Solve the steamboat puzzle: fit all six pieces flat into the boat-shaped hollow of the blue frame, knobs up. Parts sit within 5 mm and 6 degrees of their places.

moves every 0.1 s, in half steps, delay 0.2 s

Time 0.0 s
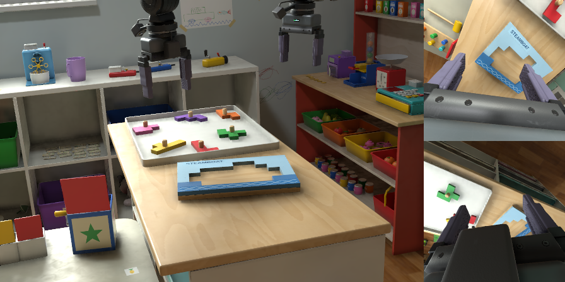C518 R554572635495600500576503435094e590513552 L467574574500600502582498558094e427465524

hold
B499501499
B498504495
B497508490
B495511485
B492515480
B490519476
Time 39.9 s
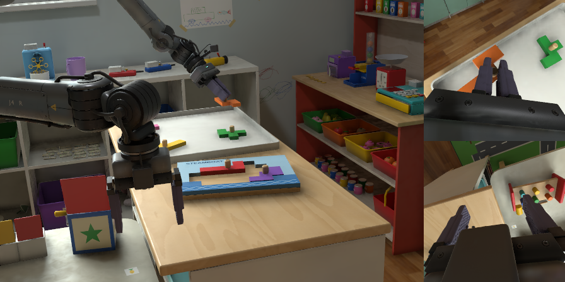C518 R464609472503600504401503486094e377550501 L504610703565567465452500412013e415505699

L504494400498474500500
L504494400498474500500
L504496400500474500500
L504496400500474500500
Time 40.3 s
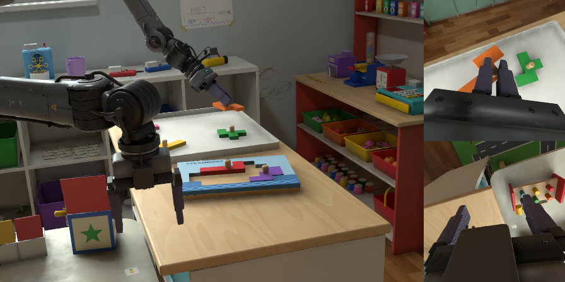C518 R464609472503600504401503486094e377550501 L505608682571567477469500405014e419496699

L504496400500474500500
L506496401500474500500
L506498401500474500500
L504500402500474500500
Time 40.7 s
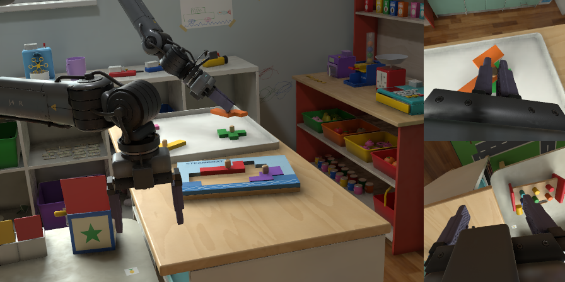C518 R464609472503600504401503486094e377550501 L506607660574567492489500401014e418501699

L504500400500474500500
L504500400500474500500
L504500400500474500500
L504500400500474500500
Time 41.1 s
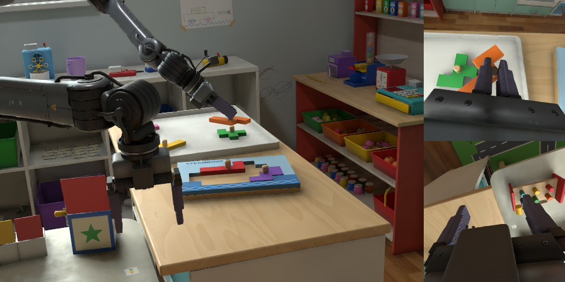C518 R464609472503600504401503486094e377550501 L507607638574567507509500400014e414521692

L504502400500474500500
L504502400500474500500
L504504400500474500500
L504504402500474500500
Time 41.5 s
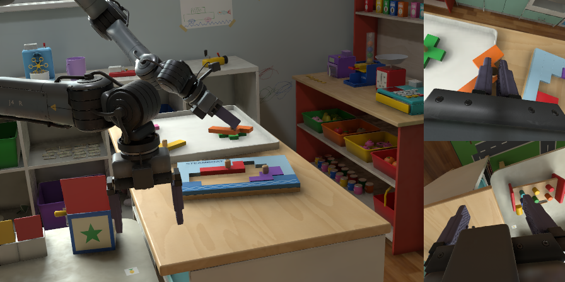C518 R464609472503600504401503486094e377550501 L508608615571567521529499404014e419539675

L504502402500474500500
L504502400500474500500
L504504398500474500500
L504504398500474500500
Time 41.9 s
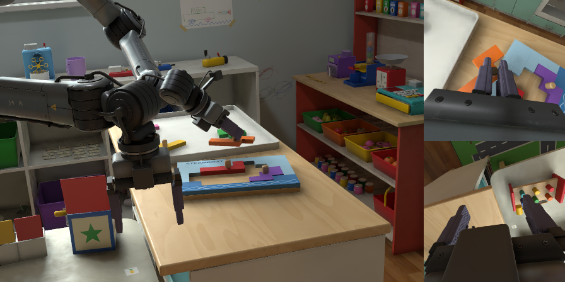C518 R464609472503600504401503486094e377550501 L509608596566567533545499411014e434544651

L502504402500474500500e507504358
L501506406500476500500
L502506420500480500500
L501504439500484500500
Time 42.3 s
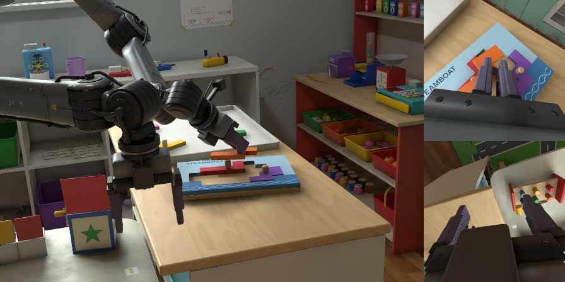C518 R464609472503600504401503486094e377550501 L510609572557567547564499423014e440545621

L501504459500490500500
L501504476500494500500
L500502490
hold
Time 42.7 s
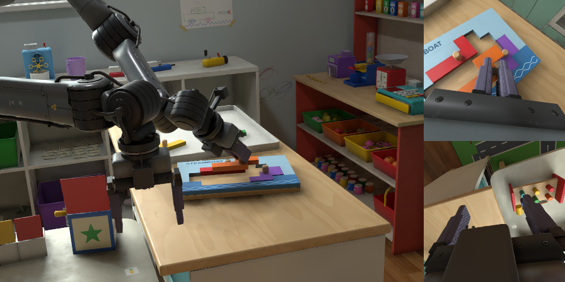C518 R464609472503600504401503486094e377550501 L510610559552567553572500430014e437543598

hold
hold
L500512502
L500522502
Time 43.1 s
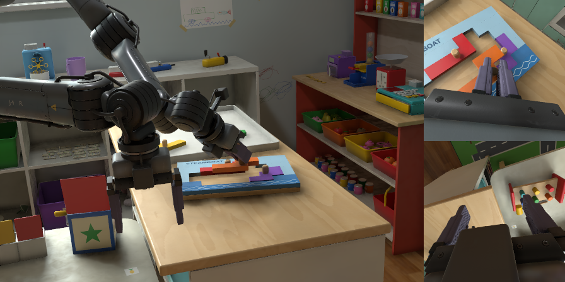C518 R464609472503600504401503486094e377550501 L510610558552567553572500431014e436542596

L500526502
L500524500
L498520500
L498518500
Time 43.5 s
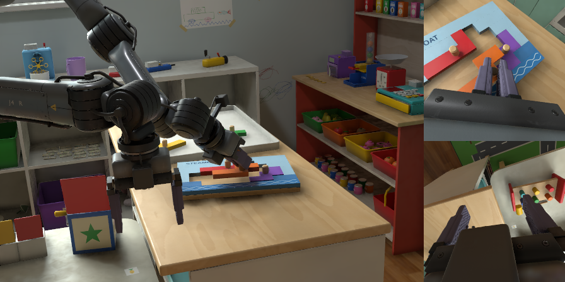C518 R464609472503600504401503486094e377550501 L510615559552567554572500431014e434543594

L500516500
L502512498
L505506495
L508504494
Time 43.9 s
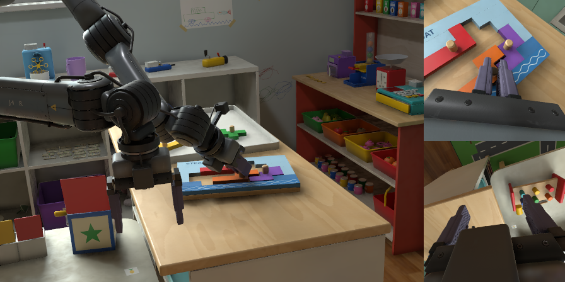C518 R464609472503600504401503486094e377550501 L510619559552567553572500431014e433543591

hold
L502502498
L502502500500500500500
hold
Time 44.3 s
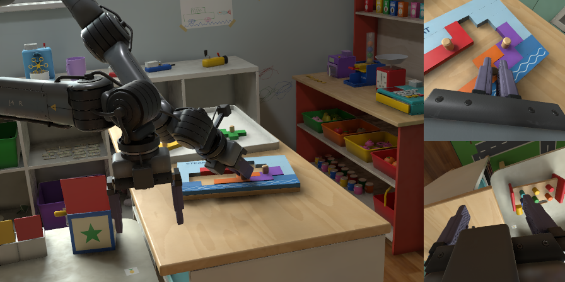C518 R464609472503600504401503486094e377550501 L511620558551567554572500431014e432541587

hold
L502500500500500500510
L502500500500500500507
hold
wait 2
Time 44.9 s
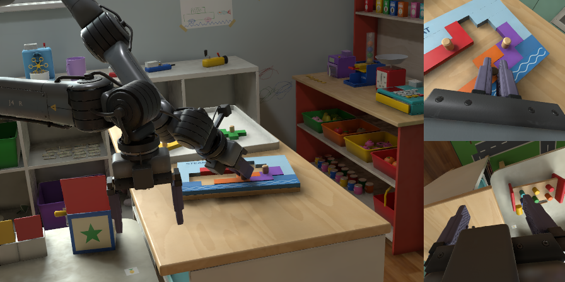C518 R464609472503600504401503486094e377550501 L511620558551567554572500431020e432541587

hold
hold
hold
hold
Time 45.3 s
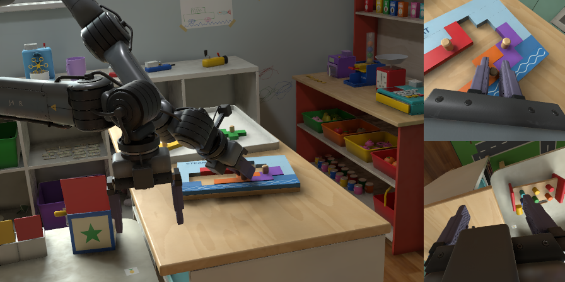C518 R464609472503600504401503486094e377550501 L511620558551567554572500431021e432541587

L500484500
L500466500
L499458504
L496460507500502500516
L489468522500508500500
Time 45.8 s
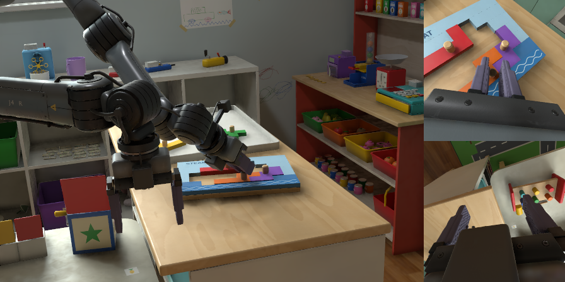C518 R464609472503600504401503486094e377550501 L511616558551567554572500431021e434542590

L478478542500512500500
L465490566500518500500
L455494580500526500500
L449496591502528500500
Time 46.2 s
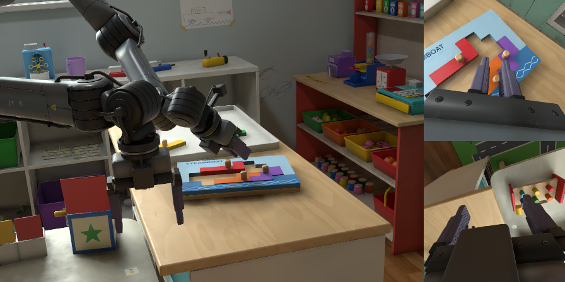C518 R464609472503600504401503486094e377550501 L508609562554567550568499427021e438544606

L446498592502528500500e514476630
L446498592500530500500e505468622
L446498592500530502500
L448498593502528502500
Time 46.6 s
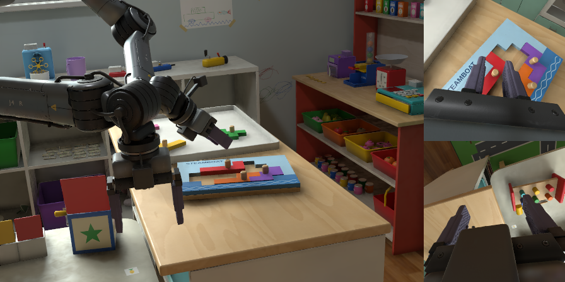C518 R464609473503600504401503486094e377550501 L498607581563567538552500415037e443541636

L449498591500528500500
L449498589500528500500
L447500591500528500500
L447500589500530500500
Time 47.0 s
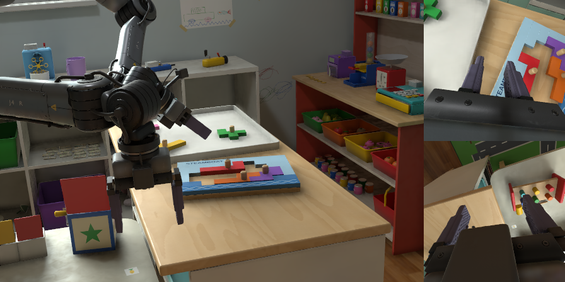C518 R464609472503600504401503486094e377550501 L486607601570568523531500405037e440532662

L447500591500530500500
L449502591500528500500
L447504591500528500500
L447504589500530500500
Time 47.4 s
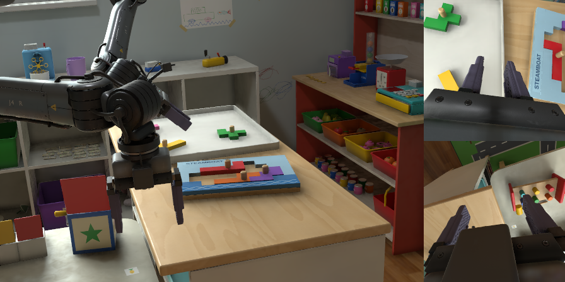C518 R464609472503600504401503486094e377550501 L474607621573568507509500400037e433518682

L447504589500530500500
L447506589500528502500
L447506589500528502500
L445506588500530500500
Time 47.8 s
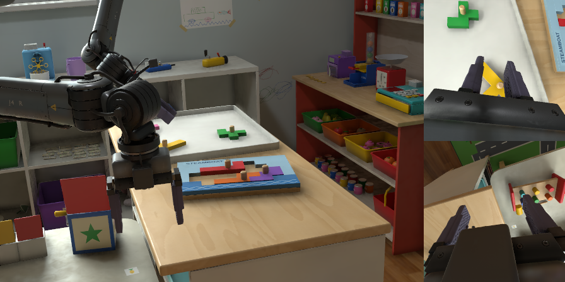C518 R464609472503600504401503486094e377550501 L462607641573568491487500401037e426502694

L445508590500530500500
L447510591500530500500
L447510589500528500500
L448510587500528500500
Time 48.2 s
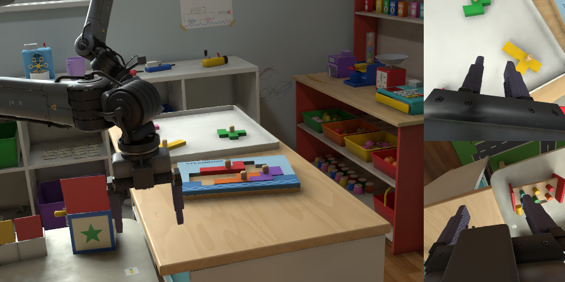C518 R464609472503600504401503486094e377550501 L450609661568569475466500406037e422493699

L449510583500528500500
L456510570500524500500
L465508556500518500500
L477506538500512500500
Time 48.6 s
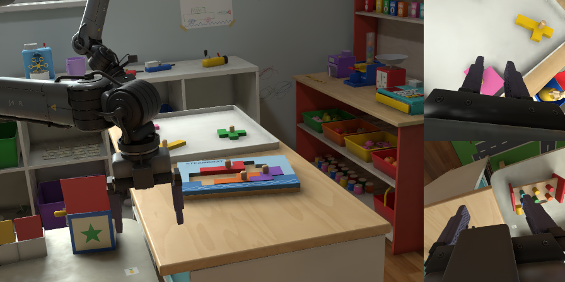C518 R464609472503600504401503486094e377550501 L438611681561569461446500416037e420495700

L486504524502506500500
L495502511502502500500
hold
hold
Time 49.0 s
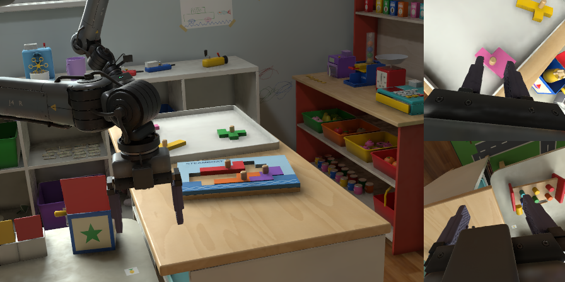C518 R464609472503600504401503486094e377550501 L432612690556569455437500422037e418499699

L512518490500500500488
L523532481
L526536475
L523532481
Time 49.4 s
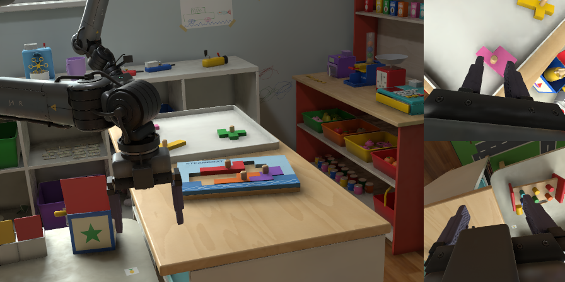C518 R464609473503600504401503486094e377550501 L433614690556569455437500422037e418500699

L517526487
L512518490
L508510494
L505506497
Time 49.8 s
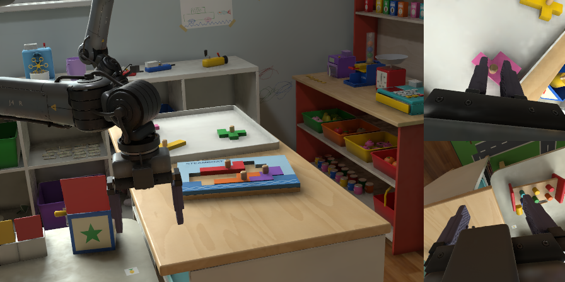C518 R464609472503600504401503486094e377550501 L438621685556569455437500422025e418505698

L502502498
hold
hold
L500500500500500500476
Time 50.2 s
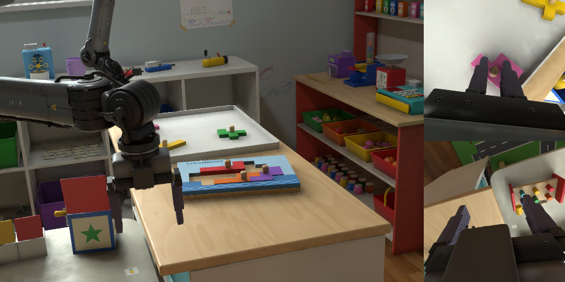C518 R464609472503600504401503486094e377550501 L439622684556569455437500422025e418506697

hold
hold
hold
hold
hold
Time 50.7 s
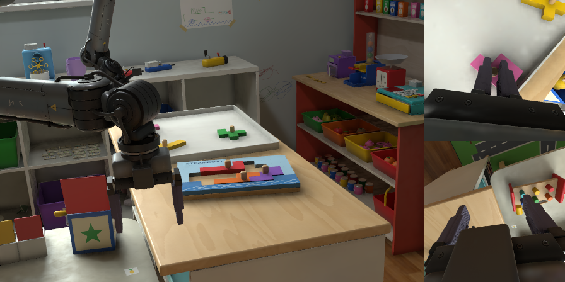C518 R464609472503600504401503486094e377550501 L439622684556569455437500422014e418506697

L500498500
L500490500
L500478500
L500464502
L500452502
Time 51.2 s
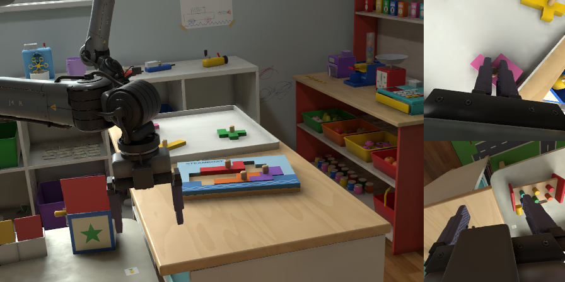C518 R464609472503600504401503486094e377550501 L439621684556569455437500422014e419505697

L500456500
L500468500
L500482498
hold
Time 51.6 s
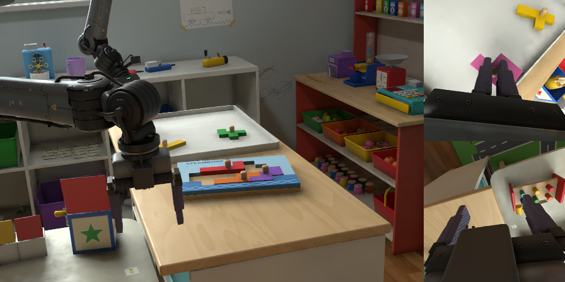C518 R464609472503600504401503486094e377550501 L439612684556569455437500422014e420496699

hold
hold
L508498494500496500500
L515498481500492500500
L529496461500488500500
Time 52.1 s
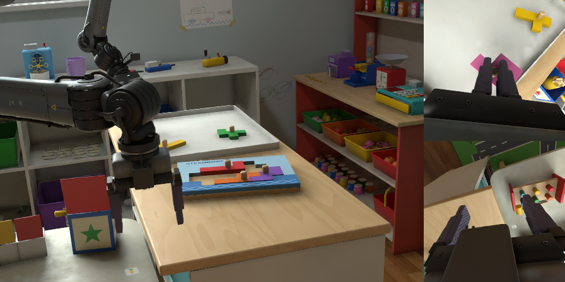C518 R464609472503600504401503486094e377550501 L439610684556569455437500422014e420493700

L541494444500482500500
L550494431500476500500
L556494423500472500500
L559494419500472500500
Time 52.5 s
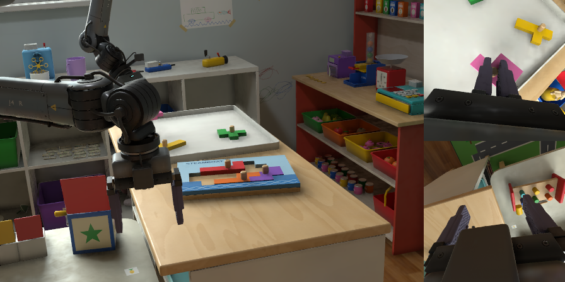C518 R464609472503600504401503486094e377550501 L444610678559569459443500418014e421490700

L561494419500472500500
L561494419500472500500
L559496419500472500500
L557496419500470500500
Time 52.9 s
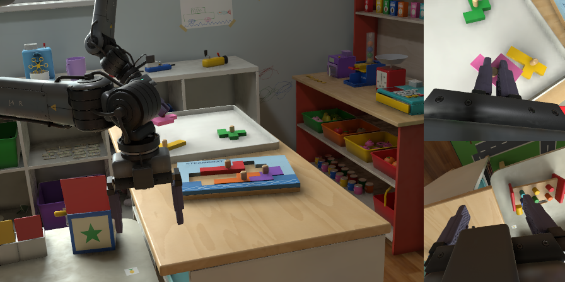C518 R464609472503600504401503486094e377550501 L456608661567569472462500408014e422490699

L559496419500470500500
L559498419500472500500
L559500419500472500500
L559500419500470500500
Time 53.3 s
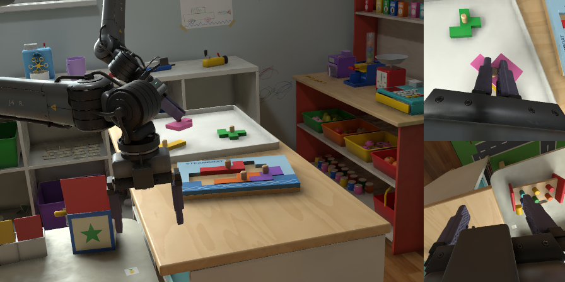C518 R464609472503600504401503486094e377550501 L471607641572569490486500401014e426499695

L559500419500470500500
L559502419500472500500
L559502419500472500500
L559502419500472500500
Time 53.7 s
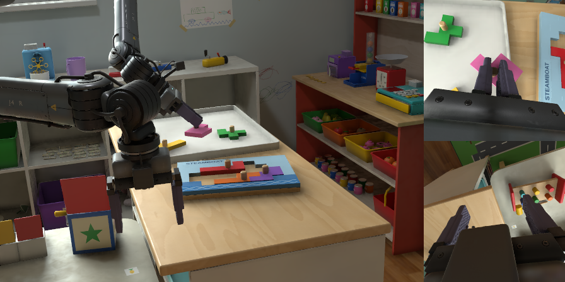C518 R464609472503600504401503486094e377550501 L485608623572569506508500400014e433513686

L557504419500472500500
L555506420500472502500
L555506420498472502500
L555506420500472500500
